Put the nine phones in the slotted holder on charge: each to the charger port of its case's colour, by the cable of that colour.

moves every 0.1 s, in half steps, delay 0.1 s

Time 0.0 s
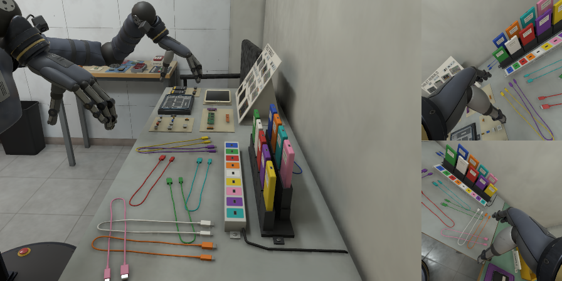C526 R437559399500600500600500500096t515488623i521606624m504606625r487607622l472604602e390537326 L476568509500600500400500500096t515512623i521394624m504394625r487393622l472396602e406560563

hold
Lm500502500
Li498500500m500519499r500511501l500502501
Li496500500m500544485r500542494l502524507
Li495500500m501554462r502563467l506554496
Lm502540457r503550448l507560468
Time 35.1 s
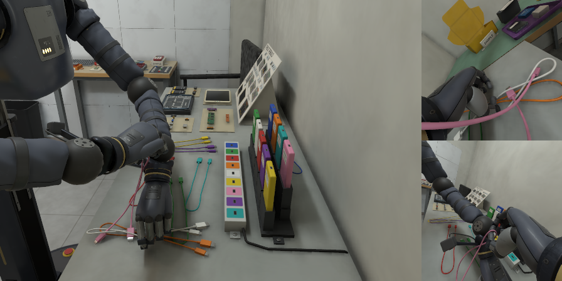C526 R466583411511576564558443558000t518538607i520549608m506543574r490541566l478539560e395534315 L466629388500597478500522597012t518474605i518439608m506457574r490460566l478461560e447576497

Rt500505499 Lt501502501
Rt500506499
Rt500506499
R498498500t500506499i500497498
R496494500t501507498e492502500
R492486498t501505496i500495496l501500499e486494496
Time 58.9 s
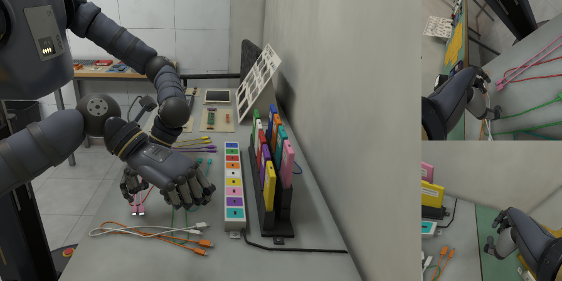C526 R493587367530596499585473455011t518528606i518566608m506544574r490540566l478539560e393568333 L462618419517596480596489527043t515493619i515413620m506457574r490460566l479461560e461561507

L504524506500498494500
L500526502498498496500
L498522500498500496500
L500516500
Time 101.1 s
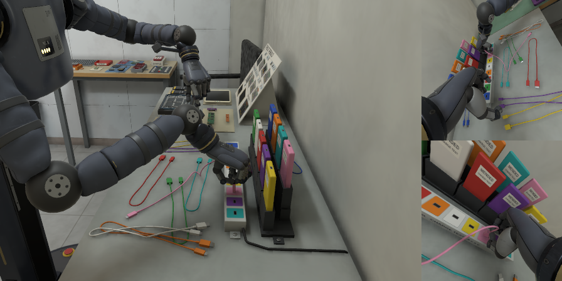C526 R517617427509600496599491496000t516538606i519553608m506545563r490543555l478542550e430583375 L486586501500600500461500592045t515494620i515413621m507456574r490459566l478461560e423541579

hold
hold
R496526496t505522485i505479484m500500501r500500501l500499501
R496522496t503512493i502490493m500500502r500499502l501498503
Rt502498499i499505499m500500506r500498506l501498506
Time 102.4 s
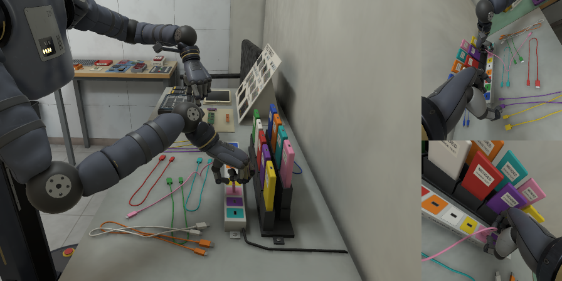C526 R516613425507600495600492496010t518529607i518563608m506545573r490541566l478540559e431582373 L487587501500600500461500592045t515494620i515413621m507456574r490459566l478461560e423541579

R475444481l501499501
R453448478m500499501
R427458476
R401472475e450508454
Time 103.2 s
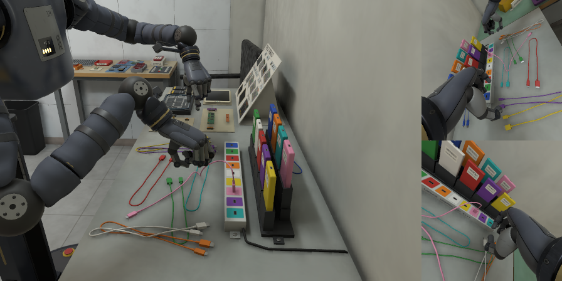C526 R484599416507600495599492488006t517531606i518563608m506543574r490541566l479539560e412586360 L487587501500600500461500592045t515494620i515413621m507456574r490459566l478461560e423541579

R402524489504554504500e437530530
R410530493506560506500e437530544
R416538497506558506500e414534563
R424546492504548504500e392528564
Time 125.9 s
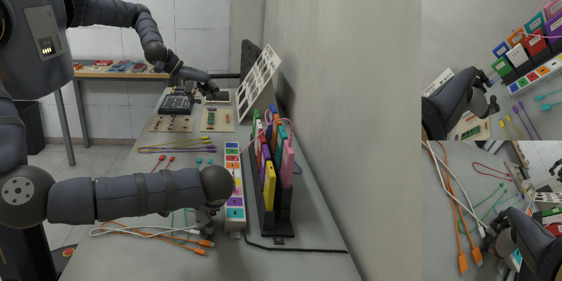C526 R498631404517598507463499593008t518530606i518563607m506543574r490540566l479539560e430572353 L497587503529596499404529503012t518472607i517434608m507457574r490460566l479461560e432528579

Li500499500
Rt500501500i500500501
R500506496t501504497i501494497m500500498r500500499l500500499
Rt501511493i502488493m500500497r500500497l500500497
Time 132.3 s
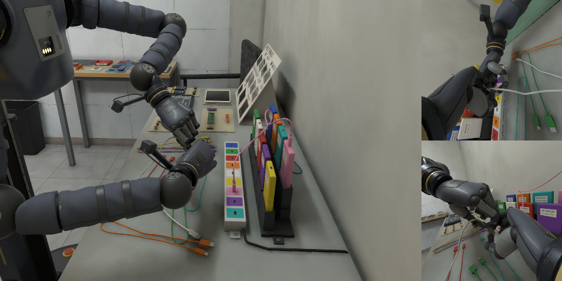C526 R487601441474548584573453550004t518533606i518560608m506545563r490543556l478542551e409587362 L486595439543590502455519587000t517462606i519447608m507456570r490460562l479460556e468532536

Rt500509495i502490494 Lt504477484m500500497r500500497l500500498
Rt501511494i503489493 Li506523482m500500497l500500498
Rt501513493i503487492 Lt504476483m500500497r500499497l500499498
Rt502515492i503485491
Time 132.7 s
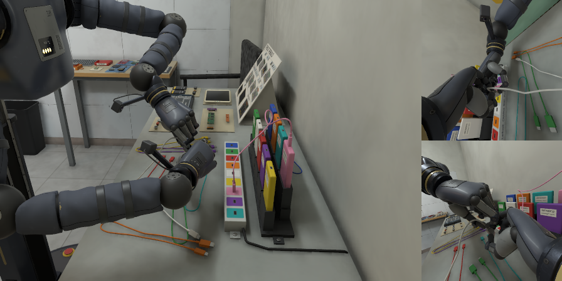C526 R487601441474548584573453549004t518533606i520560608m506545563r490543556l478542551e409587362 L486595439543590502455519587000t518462606i519447608m507456566r490460559l479460553e468532536

Rt502517490i501484489 Li506523481m500499497r500499498l500499498
hold
hold
Lr499499499l500499499
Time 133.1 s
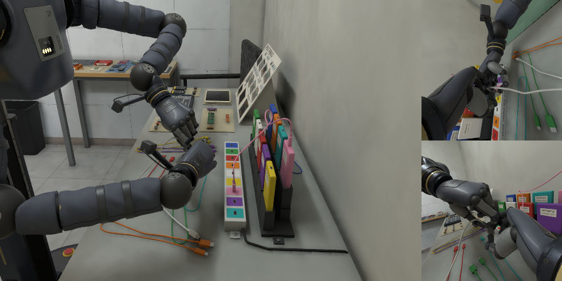C526 R487601441474548584573453549004t518533607i519560607m506545563r490543556l478542551e409587362 L486595439543590502455519587000t518462606i519447608m507455563r490459557l478459551e468532536

hold
hold
Rt502515491i502486491
R500496498t500507497i500494497
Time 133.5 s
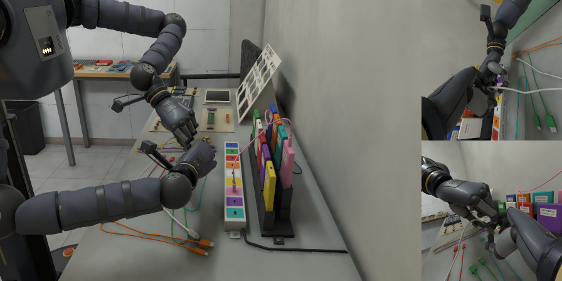C526 R487601441474548584573453550004t518533607i519560607m506545563r490543556l478542551e409587362 L486595439543590502455519587000t517462606i519447608m507455563r490458556l478458551e468532536

R502496496t500499500i501500500
R504498490t500498500i501502500
R511494476t500497500i500504500
R519490461t500496501i500505500 L504500502t504478484i506522482r500499499e502492498
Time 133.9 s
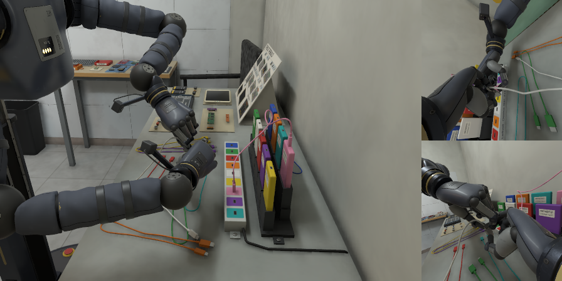C526 R488600438474548584573453549008t518531607i519562607m506545563r490543556l478542551e410587361 L486596439543590502455519587000t517461606i519447608m507455563r490458556l478458551e468532536

R524486449t499490500i499511500m500499505r500499502l500499501 L520500507t503481488i504519487m500499499
R524484445498498498500t497484503i497517504m500499506r500498506l501498505 L541500515500498502500t503486492i503513491m500499498r500499499l500499499
R524482439486496492500t497483510i497521513m500500506r500499504l500498504 L559502522496484506500t502490495i502509494r500499499
R524478437472494487500t498487512m500500506r500499503l501499506 L567502526490466510500m499500500
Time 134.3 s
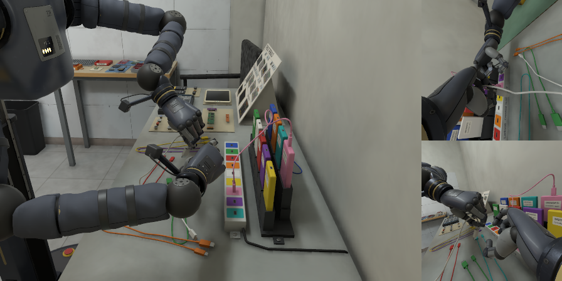C526 R493597427474552582571453552032t515515612i516580614m506544568r490541560l478540555e413583356 L493596442541591503450519585000t517459605i520451606m507454561r490457555l478457550e468530538

R514474432455492481500t498493508i499507507m500499505r500498503 L565502524486454514500m500500501l501501501e498510500
R498472428445488478500t499497503m500499504r500498504l501499504 L559502522485446517500i502510494r500500501e502510492
R484472430441488474500t500498501l500500502 L555502520485444519500
R476476437441486474500t501498500r500500502l500500501 L553506520485444519500
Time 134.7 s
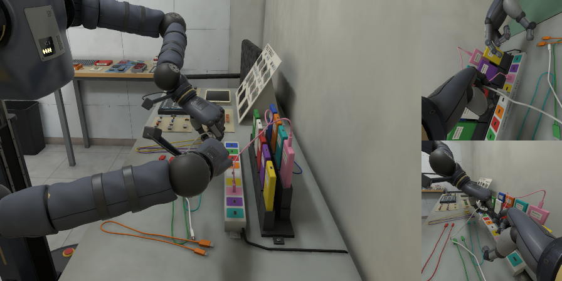C526 R494592411480581555560466572043t514507620i515587621m506544574r490539564l479539559e416571342 L506597447527596506421519558000t517459605i520450607m507454562r490457556l478458551e468533537

R468478441441486474500t501499500r500501501 L553510520485444517500
R464480441443488474500r500501501 L549520520485444517500e501522478
R462482443449488478500 L541530517487450516500
R464484447459490481500 L530536513488458512500
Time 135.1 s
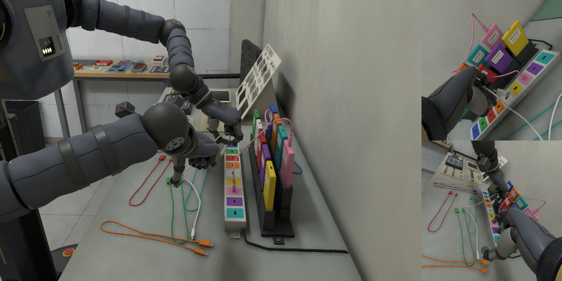C526 R487589397494599516549489587044t515507620i515587621m506544574r490540566l479539560e413559329 L516601451512599503403511521000t517459605i520450607m507454562r490457556l478458551e468538532

R473488457472494487500 L518540507490468508500
R481492469482496493500 L508538504494480506500
R489496484 L502530500498490502500
L500522500
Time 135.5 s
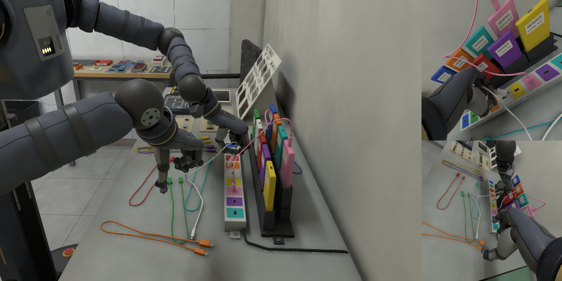C526 R483587389500600501545499589044t515507620i515587621m506544574r490540566l479539560e409553324 L518609452507600500400507504000t517459605i520450607m507454562r490457556l478458551e467544529

R500500500500500500500 L500514500500500500500
L500506500
L500502500
hold
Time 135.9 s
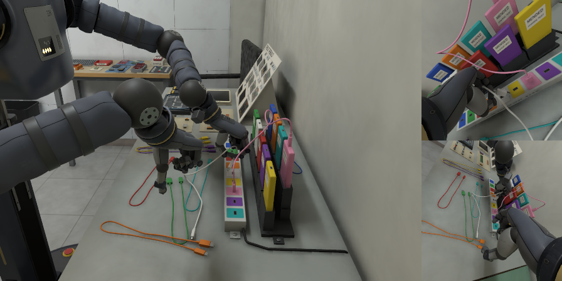C526 R483587389500600500545499589044t515507620i515587621m506544574r490540566l479539560e409553324 L518611452507600500400507504000t517459605i520450607m507454562r490457556l478458551e467545528

hold
R504502514504500504500t500502498i500496494 L498494500502502498500
R511506528510502510500t501510489i501488486 L498488500504504496500
R517508541519504515500t501512487i501489488 L498480500506508492500e504484508
R522510547527506519500t501510490i501490493 L494472500508514486500e506478510
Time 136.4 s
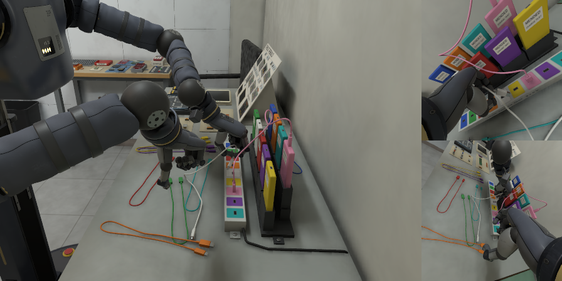C526 R485588394494599508547496588029t516516611i516576609m506544574r490540566l479539560e413557328 L518609452510599502401510507000t517459605i520450607m507454562r490457556l478458551e467543529

R522510549531506523500t501508496i501494499 L486462498511520480500
R522510549533506525500t500501498i500498499 L478458497515526473500
R520512547535508527500t500506498i501494498m500500498r500500499l500500498 L470458497519532469500
R520512545537508527500t500501500i500499500m500500501r500500501l500499500 L466460497521534465500
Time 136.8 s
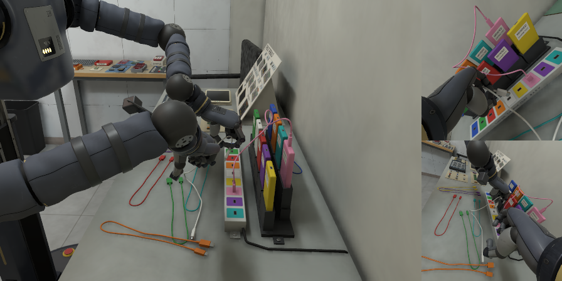C526 R489590406477592532553484583019t516522606i517570607m506544574r490540565l479539559e419564336 L514600451529595509407526527000t517459605i520450607m507454562r490457556l478458551e468539532

R519512543537508527500m500500501r500500501 L464462497523536463500
R519512543535508527500t500501500i500498500m500500501l500500501 L462466497523538463500t502488494i502512492e500480514
R519514541535508527500t501508498i501491497m500500497r500500498l501501498 L462470497523538463500t502486492i503514490e500478514
R517514543535508527500t501501500i500501500m500500499r499500500l500501500 L462472497523536463500t502489495i502511493e500482514
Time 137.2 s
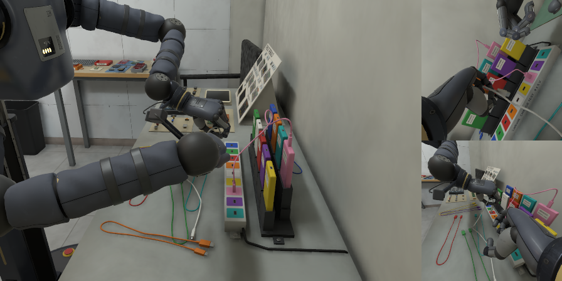C526 R492592416463574556561475575013t517526606i518566606m506544574r490540566l479539559e423572346 L507592451557581512428542556000t517459605i520450607m507454562r490457556l478458551e468535536

R516514546535506527500m500500501r499500500 L460476497521536463500t502487492i503513490e498486512
R514516548535506527500t500496501i499505502r500500501l500500501 L456482497521538463500t502488493i502512491e498486510
R510516552535508527500 L452492496523538463500i502512492
R504520554535508525500 L448502494523536463500t502489494i502511492e490516512
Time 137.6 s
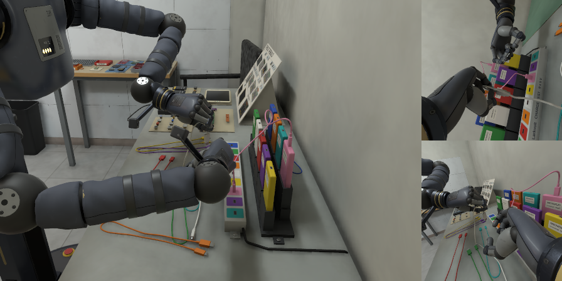C526 R495594427453548574571470564017t517525606i517569608m506543574r490540566l478539559e425578357 L499587450579561505460547579000t517459606i520450608m507454562r490457556l478458551e467532538

R496518552531506521500 L450512494519532467500e479540519
R490516546523506519500 L458522493515526473500t502488493i502512491e473550525
R485512535516504513500 L470522495511520480500t502486491i503514489e477540519
R487508522510502508500 L476520495508516486500t502486492i503514490e482528513
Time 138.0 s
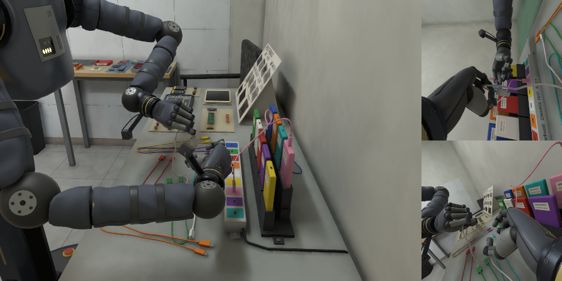C526 R493597437451527583577469556017t517524606i517569608m506543574r490540566l479539559e423584366 L490590448590544494485542589000t517459605i520450608m507454562r490457556l478458551e463541542

R492504512 L484514495506510490500t502489494i502511492e486522508
R498502504 L488510496504506494500e488518506
R500500500500500500500 L494506498e494510504
R500500500
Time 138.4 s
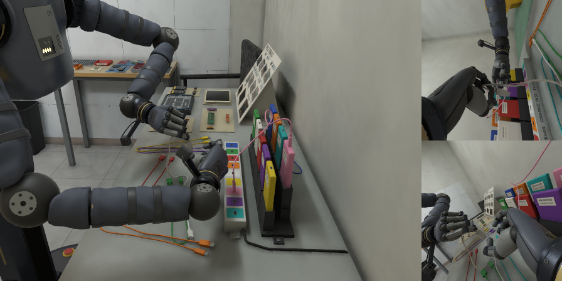C526 R492597438451525584578469555017t517524606i517569608m506543574r490540566l479539559e422584367 L488592447592539490492540591000t517459606i520450608m507454562r490457556l478458551e461544543

hold
hold
R494502508502502500500t500501500i500498500
R489504516502506502500t500507498i501493497m500500498r500500498l500500499
R483506527504508502500t500502500i500498499m500500499r500501500l501500500
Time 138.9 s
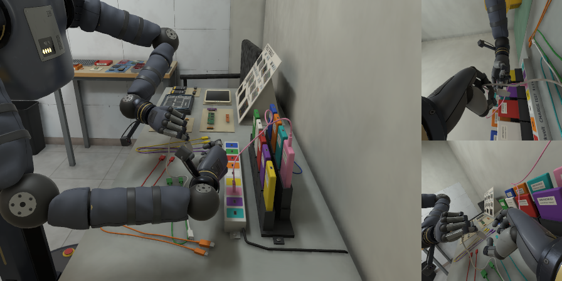C526 R491598440452523585579469553014t517526606i517567607m506543574r490540566l478539559e420586368 L488593447591539490492540591000t517459606i520450608m507454562r490457556l478458551e461544543

R481508531504508502500t500508498i501493497m500500498r500501498l500500499
R481508535t500500501i500501502m500500501r500500501l500500501
R483508533502502500500t500503499i500496499m500500501r500500499l500500499
R485506527t500497501i499502502r500500501l500500501e492504506
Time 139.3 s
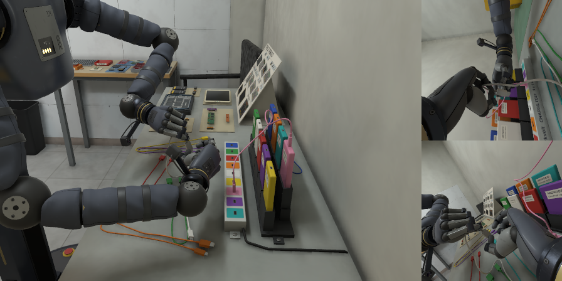C526 R488599447456521587581468549008t517530605i518564607m506543573r490540565l478539559e416589371 L488592447592539490492540591000t517459606i520450608m507454562r490457556l478458551e461544543

R489504520m500500501r500500501
R494502508
Ri500501500
R500500500
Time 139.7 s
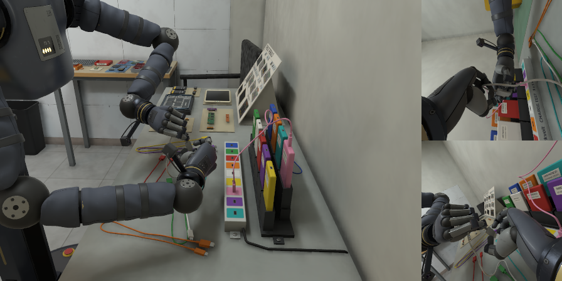C526 R486600450456521587581468549011t517528606i518565608m506543574r490540566l478539560e415589371 L488592447592539490492540591000t517459606i520450608m507454562r490457556l478458551e461544543

hold
Rt500504500i500496500
R500500500i500495500
Rt500504500
Rt500498500i500495500
Ri500495500
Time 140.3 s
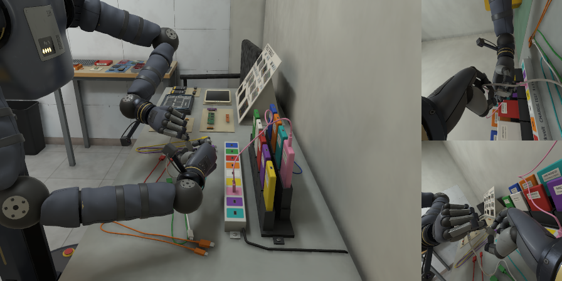C526 R486600450456521587581468549006t517531606i518561608m506543574r490540566l478539560e415589371 L488592447592539490492540591000t517459606i520450608m507454562r490457556l478458551e461544543

Rt500498500i500499500
Rt501507497i501495496m500500499r500500499l501500499
Rt502514494i503489492m500500497r500500497l501500497
Rt502518491i503485490
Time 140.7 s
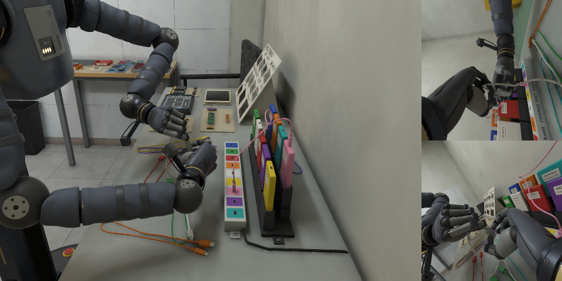C526 R486600450456521587581468549004t518532606i519559608m506543573r490540565l479539559e415589371 L488592447592539490492540591000t517459605i520450608m507454562r490457556l478458551e461544543

Rt502516492m500500497r500500497l501500497
Rt502517491i502482489m500500497r500500497l501500498
Rt502517491i502482489m500500497r500500497l500500498
Rm500500497r500500497l500500498
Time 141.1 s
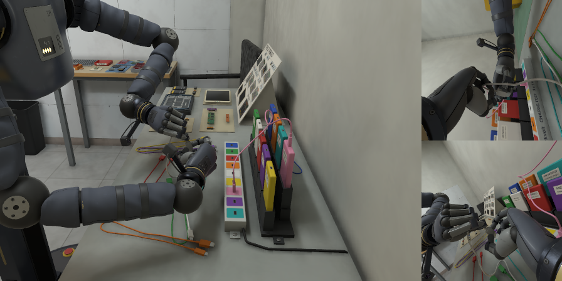C526 R486600450456521587581468549004t518532607i518559608m506543570r490540562l479539556e415589371 L488592447592539491492540591000t517459605i520450608m507454562r490457556l478458551e461544543

hold
Ri504482488m500500497r500501497l500501498
hold
Rm500500497l500501498
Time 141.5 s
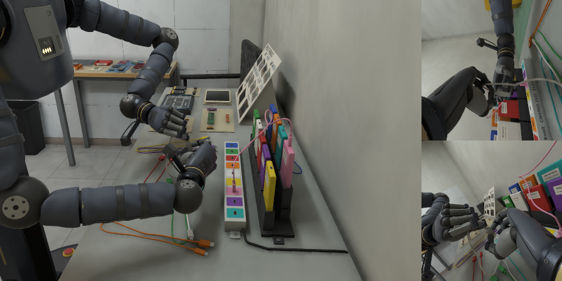C526 R486600450456521587581468549004t518532607i518559608m506543566r490541558l479540553e415589371 L488592447591539490492540591000t517459605i520450608m507454562r490457556l478458551e461544543

Rm500501498r499501498
hold
Rm500501499r500501499l500501499
hold
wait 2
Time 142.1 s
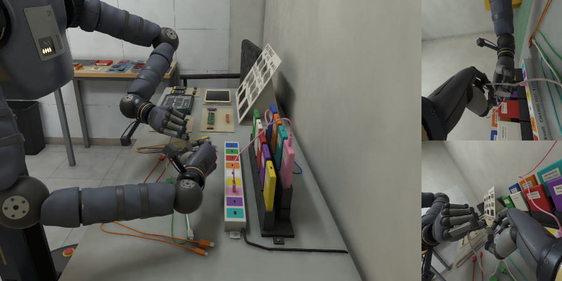C526 R486600450456521587581468549004t518532607i518559608m506545563r490542556l478542551e415589371 L488592447591539490492540591000t517459605i520450608m507454562r490457556l478458551e461544543

Lt502491495i502510493
Lt501494497i501507495m500501501r500500501l500500501
Lt501497499i501504497m500501503r500501502l501501502
Lt501498499i500503498m500501503
L498500500t500505502i498495499m500501505r500501502l500500503
Lt500513501i498485500m500501507r500502507l500501503
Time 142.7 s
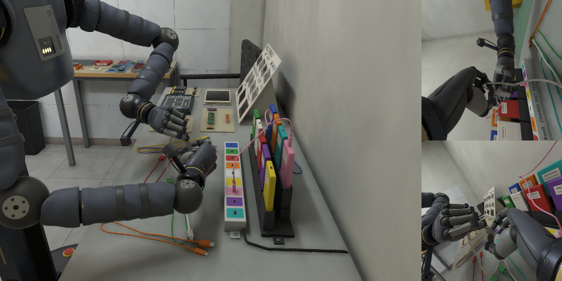C526 R486600450456521587581468549004t518532607i518559608m506545563r490542556l478542551e415589371 L488592447591539491492540591000t517460606i519448608m507456566r490458558l479459553e461544543

L498498500t500516501i498482500m500502505r500501505l501502506
Lt500513500i498484499m499501504r500500504l501501505
Lt500506500i498488499m499499504r500500502l500501504
L496492498i499491499m500499503r500500502
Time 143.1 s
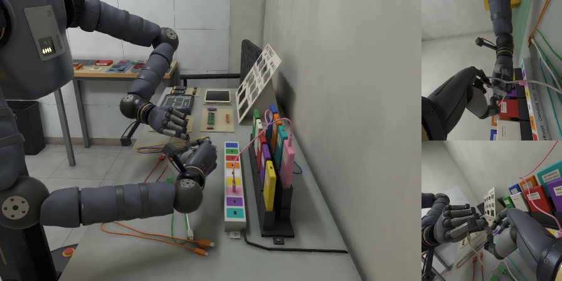C526 R486600449456521587581468549004t519532607i518558608m506545563r490542556l478542551e415589371 L487593448591539490492540591017t517476607i517430607m506457573r490459564l479461559e460544544

Rt500517490i503484489r499501499 L494488502i500497500
Rt500512493i503488493m500501499 L492484506498498508500i500503501r500500501
Rt499508495i501492495 L492478506497496522500
R500500500498500498500 L494478506495494534500i500503500
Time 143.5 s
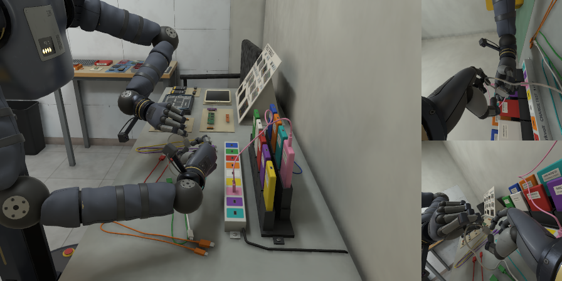C526 R486600450456521587581468549004t517533607i523558609m506546562r490543556l478542551e415589371 L486590448589546491488540591019t517476607i517429608m506457574r490459566l478461560e460542546

R500500498496502492500t502508495 L494478506495494540500e505462518
R500498498492504486500i501491494 L496480506493494542500e506456514
R500498498487506478500 L498482506493494542500e506452514
R500498498485506474500 L498482506495494538500
